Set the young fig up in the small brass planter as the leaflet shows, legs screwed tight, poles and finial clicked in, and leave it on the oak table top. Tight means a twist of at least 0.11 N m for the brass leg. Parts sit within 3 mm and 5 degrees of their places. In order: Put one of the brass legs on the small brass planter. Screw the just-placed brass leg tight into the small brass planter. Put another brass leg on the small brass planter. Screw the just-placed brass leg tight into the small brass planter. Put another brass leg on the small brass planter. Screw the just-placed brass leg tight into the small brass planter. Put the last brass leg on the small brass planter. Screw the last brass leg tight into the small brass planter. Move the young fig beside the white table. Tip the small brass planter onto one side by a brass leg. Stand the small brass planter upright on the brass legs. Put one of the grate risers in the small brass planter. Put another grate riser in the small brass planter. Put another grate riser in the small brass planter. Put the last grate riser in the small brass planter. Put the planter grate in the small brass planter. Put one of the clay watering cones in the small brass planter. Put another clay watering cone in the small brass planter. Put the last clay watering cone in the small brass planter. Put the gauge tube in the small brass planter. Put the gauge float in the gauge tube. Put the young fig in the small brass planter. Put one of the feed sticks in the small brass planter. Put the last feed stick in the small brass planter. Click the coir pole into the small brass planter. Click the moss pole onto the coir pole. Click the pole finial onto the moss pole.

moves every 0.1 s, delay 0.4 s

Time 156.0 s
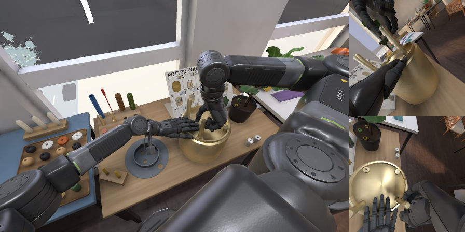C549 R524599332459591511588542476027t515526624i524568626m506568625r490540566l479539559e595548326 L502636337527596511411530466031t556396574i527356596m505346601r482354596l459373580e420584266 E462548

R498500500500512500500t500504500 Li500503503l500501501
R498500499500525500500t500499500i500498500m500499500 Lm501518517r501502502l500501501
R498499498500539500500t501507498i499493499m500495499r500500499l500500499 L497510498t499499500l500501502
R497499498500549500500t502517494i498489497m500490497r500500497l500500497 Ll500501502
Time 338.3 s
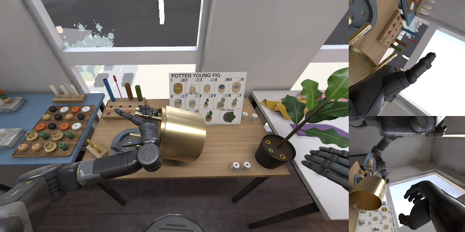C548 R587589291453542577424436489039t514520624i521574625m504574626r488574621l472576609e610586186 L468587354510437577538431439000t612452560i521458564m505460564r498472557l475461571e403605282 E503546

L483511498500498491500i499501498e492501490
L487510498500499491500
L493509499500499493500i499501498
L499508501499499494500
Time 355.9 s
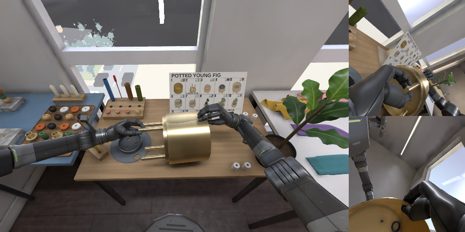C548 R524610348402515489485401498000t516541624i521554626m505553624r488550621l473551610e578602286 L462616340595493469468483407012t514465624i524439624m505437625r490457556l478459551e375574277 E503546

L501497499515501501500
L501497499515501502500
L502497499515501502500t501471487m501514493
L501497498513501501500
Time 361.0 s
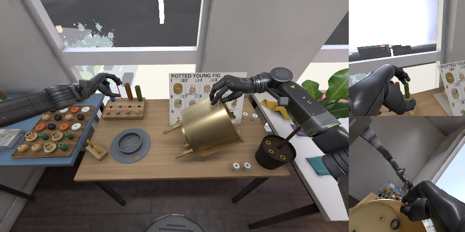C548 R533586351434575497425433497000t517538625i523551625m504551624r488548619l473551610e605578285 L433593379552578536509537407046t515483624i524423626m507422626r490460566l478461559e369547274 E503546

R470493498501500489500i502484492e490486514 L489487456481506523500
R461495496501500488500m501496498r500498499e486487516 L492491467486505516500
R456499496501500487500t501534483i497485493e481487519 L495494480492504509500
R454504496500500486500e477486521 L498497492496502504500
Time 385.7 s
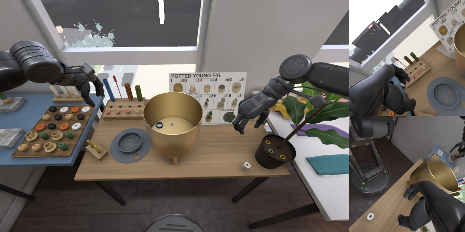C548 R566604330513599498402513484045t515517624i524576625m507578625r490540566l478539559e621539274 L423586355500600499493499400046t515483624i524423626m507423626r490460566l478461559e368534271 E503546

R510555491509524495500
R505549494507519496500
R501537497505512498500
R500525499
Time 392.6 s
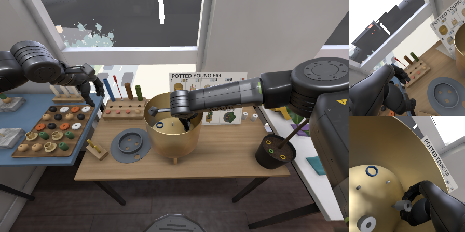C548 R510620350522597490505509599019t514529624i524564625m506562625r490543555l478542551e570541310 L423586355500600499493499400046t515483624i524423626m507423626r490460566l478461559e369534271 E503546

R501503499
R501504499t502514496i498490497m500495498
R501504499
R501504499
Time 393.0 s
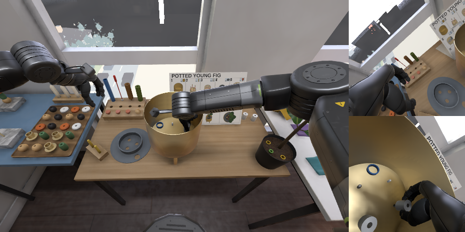C548 R511623350520597488505511599019t515529624i524564625m506562625r490543555l478542551e571544309 L423586355500600499493499400046t515483624i524423626m507423626r490460566l478461559e369534271 E503546

R501504499
R501505499
R501505499
R501504499
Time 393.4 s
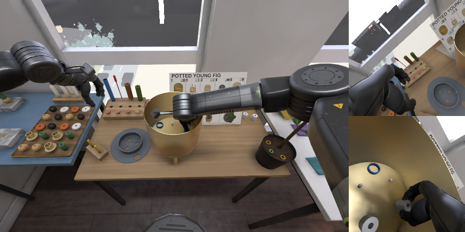C548 R511625350520597488505511599019t515529624i524564625m506562625r490543555l478542551e571545310 L423586355500600499493499400046t515483624i524423626m507423626r490460566l478461559e369534271 E503546

R501504499
R501504499
R500504499
R500503499
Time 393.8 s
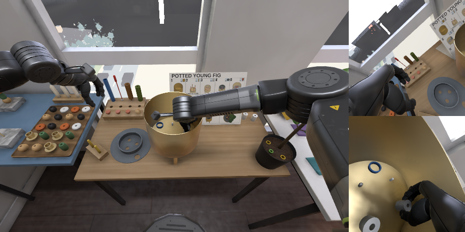C548 R511628350520597488505511599019t515529624i524564625m506562625r490543555l478542551e571547310 L423586355500600499493499400046t515483624i524423626m507423626r490460566l478461559e369534271 E503546

hold
hold
R501501499t501512497i499492498m500496499
Rt500504499i500497499m500499499
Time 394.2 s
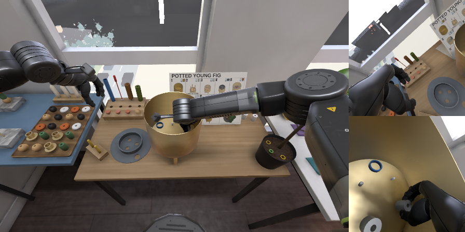C548 R511630350520597488505511599019t515529624i524564625m506562625r490543555l478542551e570548310 L423586355500600499493499400046t515483624i524423626m507423626r490460566l478461559e369534271 E503546

Rt500499500i500501500m500501500
R501499499t500499500i500502500
R501491499t500498500i500502500m500502500e499492500
R501480498t500498500i500502500m500503500e502484499
R499467497t500495500i500505500m500507500r500499501l500499501
R498458495501498501500t500495500i500505500m500508500r500499502
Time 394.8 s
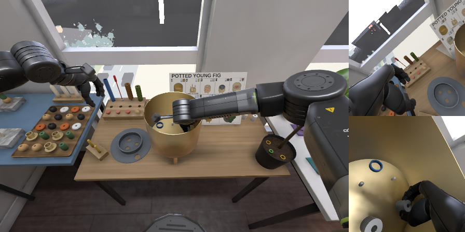C548 R511630350520597489505511599021t515527624i524566625m506563625r490543555l478542551e570548310 L423586355500600499493499400046t515483624i524423626m507423626r490460566l478461559e369534272 E503546

R495446490501496502500r500499505l500499504
R495439483501493502500r500499504e512464491
R499436475501489502500r500499506l501499506e517462487
R508439469501486502500r500499505e530466481
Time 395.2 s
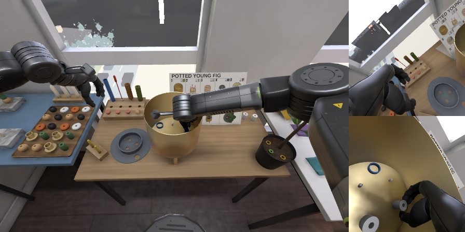C548 R510621350520597489504510599030t515524624i524570625m506568625r490542556l478541551e572540309 L423587355500600499493499400046t515483624i524423626m507423626r490460566l478461559e369534271 E503546

R525449465501483503500r500499505l501499504e549475472
R541460464501481504500r500500502e563486462
R556475468500484504500r500500501e572501453
R564487473500488504500e572511444
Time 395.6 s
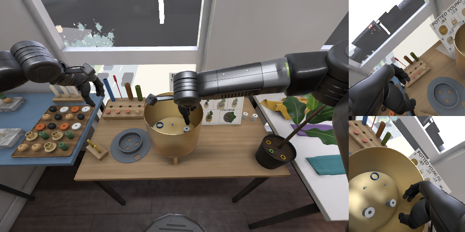C548 R509596342518598493492508599036t515521624i524572625m506572625r490541563l478540557e581526303 L423586355500600499493499400046t515483624i524423626m507423626r490460566l478461559e369534271 E503546

R568498479500493504500
R569504484500497504500
R568510489499501504500
R569513493499504504500
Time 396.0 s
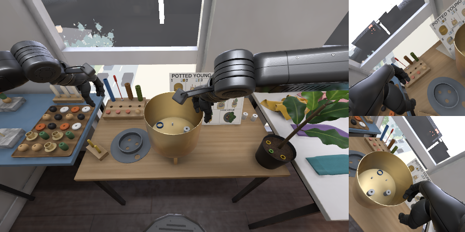C548 R526582329514599499468505595036t515521624i524572625m506572625r490540566l479539559e609524285 L423586355500600499493499400046t515483624i524423626m507423626r490460566l478461559e369534272 E503546

R568518498500506504500
R565522502500506503500
R557530506500504503500
R546536509500502503500
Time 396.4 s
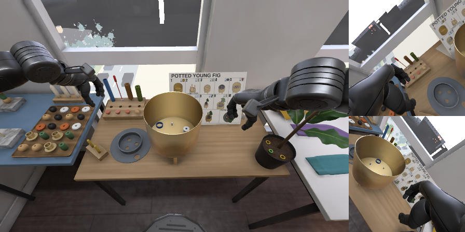C548 R554584323507600500465503594036t515521624i524572625m506572625r490540566l479539559e629537257 L423586355500600499493499400046t515483624i524423626m507423626r490460566l478461559e368534272 E503546

R528535507501500503500
R512526504
R503513501
R500504500
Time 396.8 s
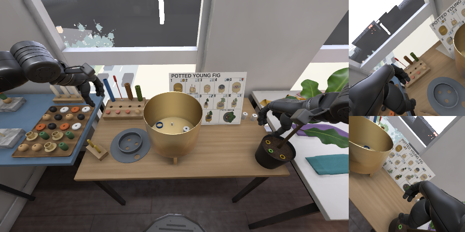C548 R577593324502600499471501596036t515521624i524572625m506572625r490540566l479539559e633545241 L423586355500600499493499400046t515483624i524423626m507423626r490460566l478461559e368534272 E503546

hold
hold
hold
hold
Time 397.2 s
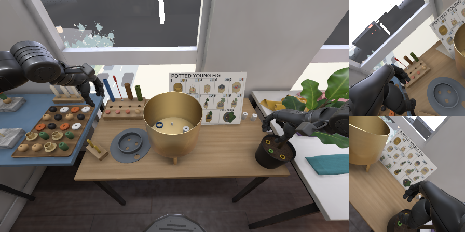C548 R585604326500600500471500596036t515521624i524572625m506572625r490540566l479539559e634548237 L423586355500600499493499400046t515483624i524423626m507423626r490460566l478461559e368534272 E503546

R499499501
R498499501
hold
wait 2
B502502501
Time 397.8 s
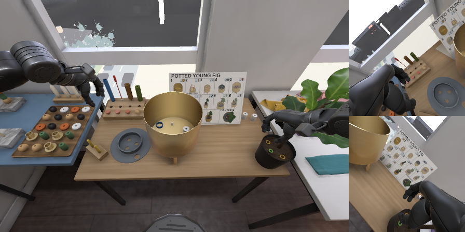C548 R584604326500600500471500596036t515521624i524572625m506572625r490540566l479539559e634548237 L423586355500600499493499400046t515483624i524423626m507423626r490460566l478461559e368534272 E503546

B509510504
B518520509
B526530514
B532538518
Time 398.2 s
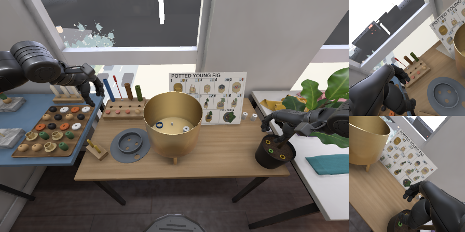C548 R584604327500600500471500596036t515521624i524572625m506572625r490540566l479539559e634548238 L423586355500600499493499400046t515483624i524423626m507423626r490460566l478461559e368534272 E503546

B537544520
B539546520
B539546520
B536542519
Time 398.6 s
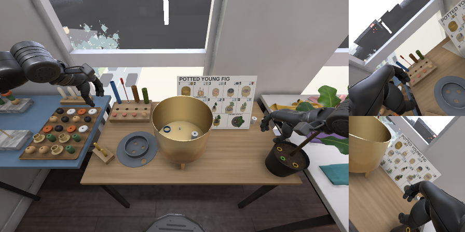C548 R583604327499600501471499596036t515521624i524572625m506572625r490540566l479539559e634548237 L422586356500600499493499400046t515483624i524423626m507423626r490460566l478461559e369534272 E503546

B532537517
B526530514
B517519509
B508509505
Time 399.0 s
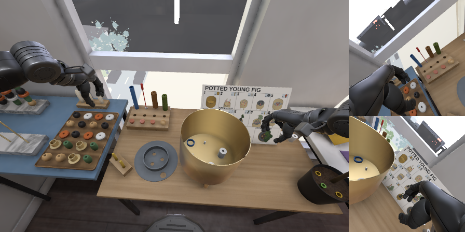C548 R584604326500600500471500596036t515521624i524572625m506572625r490540566l479539559e635548237 L423587355500600499493499400046t515483624i524423626m507423626r490460566l478461559e369534271 E503546

hold
hold
hold
hold
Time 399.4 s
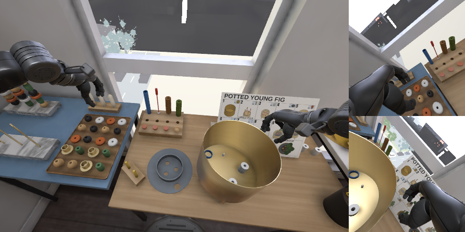C548 R585604326500600500471500596036t515521624i524572625m506572625r490540566l479539559e636548235 L423587354501600499493499400046t515483624i524423626m507423626r490460566l478461559e370534270 E503546

hold
hold
hold
hold
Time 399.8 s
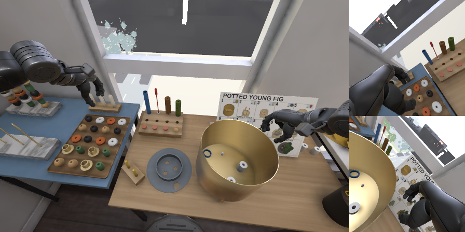C548 R584604327500600500471500596036t515521624i524572625m506572625r490540566l479539559e633548238 L423586355500600499493499400046t515483624i524423626m507423626r490460566l478461559e368534272 E503546

hold
E486502
E458506
E424511
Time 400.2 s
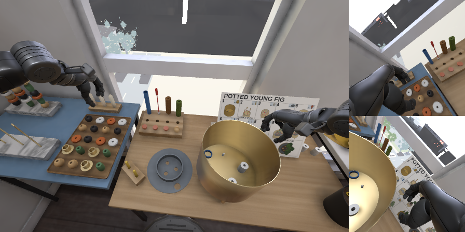C548 R584604327500600500471500596036t515521624i524572625m506572625r490540566l479539559e634548238 L423586355500600499493499400046t515483624i524423626m507423626r490460566l478461559e368534272 E503546

E396516
E384517
E392516
E418512
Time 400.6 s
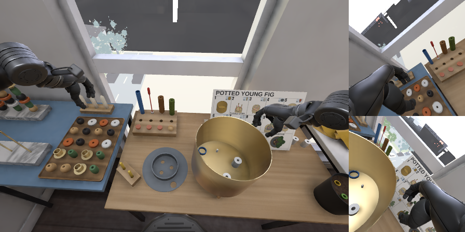C549 R575604335500600500462500593036t515521624i524572625m506572625r490540566l479539559e632547251 L411586348500600499502499400046t515483624i524423626m507423626r490460566l478461559e365534260 E498547

E452507
hold
hold
hold
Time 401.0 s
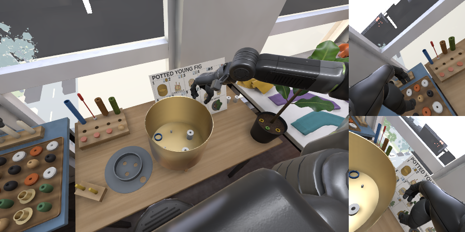C553 R513603361500600500422500563036t515521624i524572625m506572625r490540566l479539559e605546316 L364584292501600499551499414046t515483624i524423626m507423626r490460566l478461559e367532193 E468551

hold
hold
hold
hold
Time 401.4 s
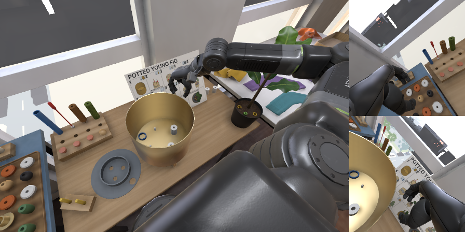C553 R503603362500600500417500556036t515521624i524572625m506572625r490540566l479539559e598546324 L360584282501600499557499418046t515483624i524423626m507423626r490460566l478461559e370532184 E464552

hold
Re500505500 Le499500500
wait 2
Re500505499 Le499500500
hold
Re500507499 Le499500500
hold
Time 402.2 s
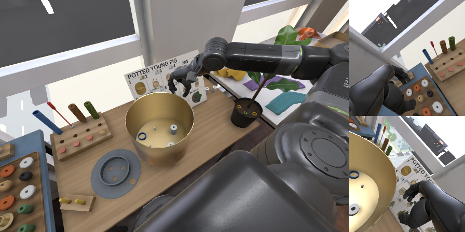C553 R503602362500600500417500556036t515521624i524572625m506572625r490540566l479539559e598547324 L360584282501600499557499418046t515483624i524423626m507423626r490460566l478461559e370532183 E464552

Re499506499
hold
Re499505499
Re500508499 Le499499500
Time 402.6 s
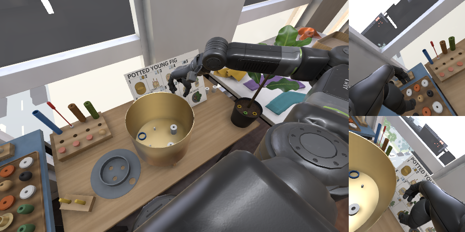C553 R503602362500600500417500556036t515521624i524572625m506572625r490540566l479539559e598549324 L360584282501600499557499418046t515483624i524423626m507423626r490460566l478461559e370532183 E464552

hold
Re499511499
Re500512499
Re499513499
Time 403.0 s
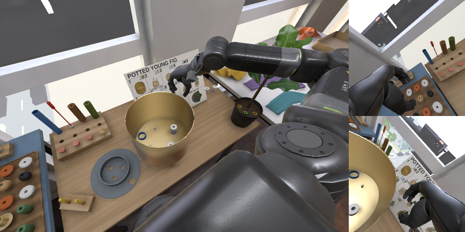C553 R503602362500600500417500556036t515521624i524572625m506572625r490540566l479539559e598551324 L360584282501600499557499418046t515483624i524423626m507423626r490460566l478461559e370532183 E464552

Re498514499
Re497516499
Re497521498
Re494526498
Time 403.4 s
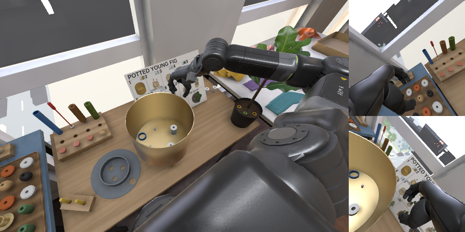C553 R504602362500600500417500556036t515521624i524572625m506572625r490540566l479539559e598556323 L360584282501600499557499418046t515483624i524423626m507423626r490460566l478461559e370533183 E464552

Re493532496
Re489536496
Re486540495
Re481542495
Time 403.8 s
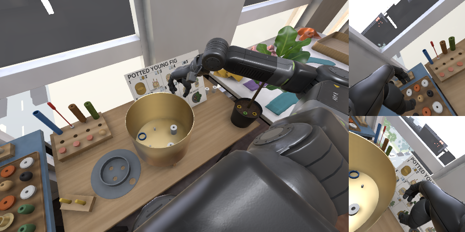C553 R503602362499600500417500556036t515521624i524572625m506572625r490540566l479539559e597562323 L360584282501600499557499418046t515483624i524423626m507423626r490460566l478461559e370533184 E464552

Re477542494
Re473542493
Re472537493
hold
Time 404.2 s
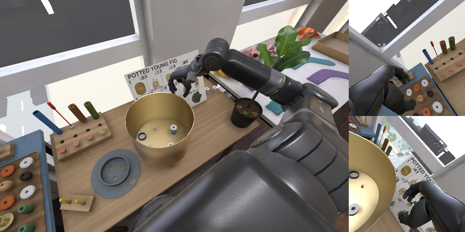C553 R503602362499600500417499557036t515521624i524572625m506572625r490540566l479539559e593576321 L360584282501600499557499418046t515483624i524423626m507423626r490460566l478461559e370533183 E464552

hold
Re498502501
hold
hold
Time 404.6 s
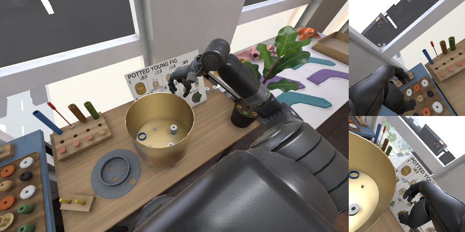C553 R503603362499600500417499556036t515521624i524572625m506572625r490540566l479539559e582595317 L360584282501600499557499418046t515483624i524423626m507423626r490460566l478461559e370533183 E464552

R503495504t500499500i499501500m500501500
R508492510t500495500i499505500m500505500
R519491523i500505500
R529493535500502500500
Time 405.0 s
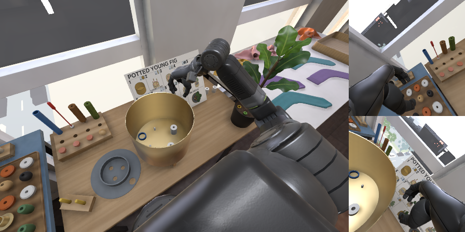C553 R503602362500600500417500556036t515521624i524572625m506572625r490540566l479539559e582595318 L360584282501600499557499418046t515483624i524423626m507423626r490460566l478461559e370533183 E464552

R536495543500507499500
R538497547499513498500
R539499549499521498500
R540501550499528498500
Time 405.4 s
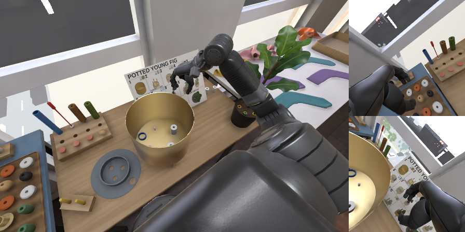C553 R509600369500600500418500557044t515517624i524577626m506577625r490540566l479539559e584592319 L360584282501600499557499418046t515483624i524423626m507423626r490460566l478461559e370533184 E464552

R540504550499536498500
R539506550499542497500e488495512
R538509549498544497500
R537513549498542497500
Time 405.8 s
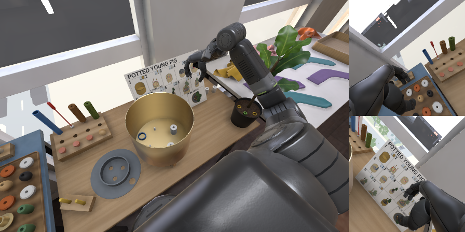C553 R523599386501600498429502570045t515516624i524577626m506577625r490540566l479539559e585588321 L360584282501600499557499418046t515483624i524423626m507423626r490460566l478461559e370533183 E464552

R534522547497526498500
R529531543496507499500
R521544532496486500500
R511553520497474500500
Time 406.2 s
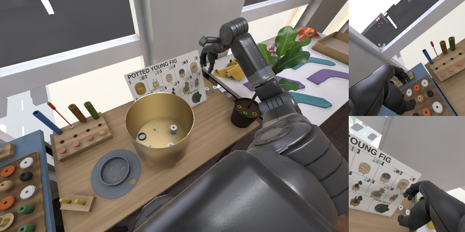C553 R539602406502600494477507597046t515516624i524577626m506577625r490540566l479539559e581585326 L360584282501600499557499418046t515483624i524423626m507423626r490460566l478461559e370533183 E464552

R502560509498476500500
R497559503499485500500
R496553499
R496544498500499499500
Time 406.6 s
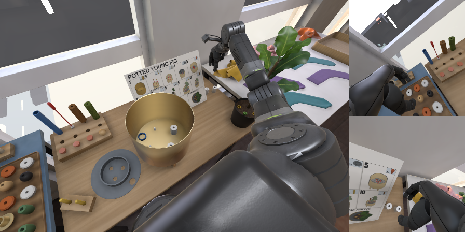C553 R552618424503599485486515598046t515516624i524577626m506577625r490540566l479539559e571582333 L360585282501600499557499418046t515483624i524423626m507423626r490460566l478461559e370533183 E464552

R498532499500501499500
R499522499
R499511499
R500503499
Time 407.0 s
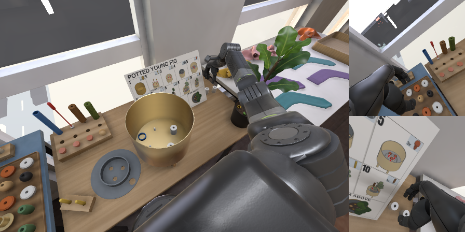C553 R552641425505599484468517593046t515516624i524577626m506577625r490540566l479539559e564586334 L360585282501600499557499418046t515483624i524423626m507423626r490460566l478461559e370533183 E464552

hold
hold
R499506499t500504500i500497500m500497500
R499514499t500510500i500491500m500492500
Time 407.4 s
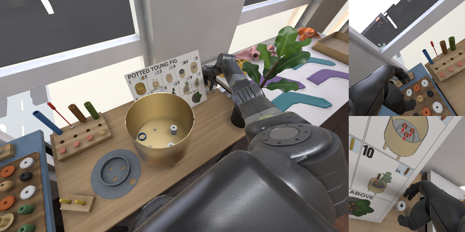C553 R552650425506598483469518593046t515516624i524577626m506577625r490540566l479539559e561586335 L360585282501600499557499418046t515483624i524423626m507423626r490460566l478461559e370533183 E464552

R499518499t500513500i500488500m500488500
R499515500500501501500t500512500i500488500m500488500
R500509500t501504499i499497499m500498499
Rt502514496i499494498m500495498r500500498l500501498
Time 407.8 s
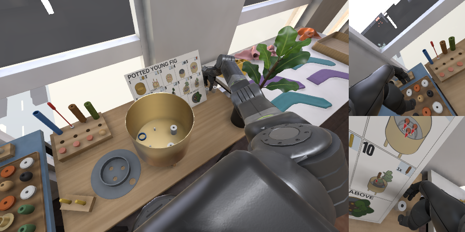C553 R552653425506598483469518593038t515521624i524573626m506574625r490540566l479539559e559586335 L360584282501600499557499418046t515483624i524423626m507423626r490460566l478461559e370533183 E464552

Rt503527489i498489496m499490495r500500497l501500497
Rt503531487i498485495m499486494l501500497
R500500499t503529488r500500497l501500498
R500499499i498484495m500485494r500500497l500500498
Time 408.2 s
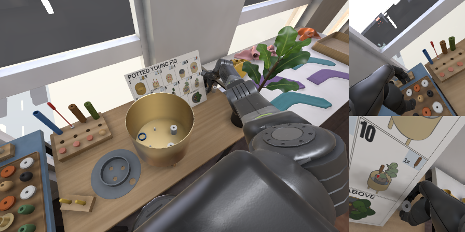C553 R551657426505598483470517594021t515529624i524565625m506566625r490540565l479539559e556585337 L360585282501600499557499418046t515483624i524423626m507423626r490460566l478461559e370533183 E464552

R501491499500501500500l500500498
R502480500500502500500r500500497l500500498
R504464503501506499500
R505451504502511499500r500501497l500501498
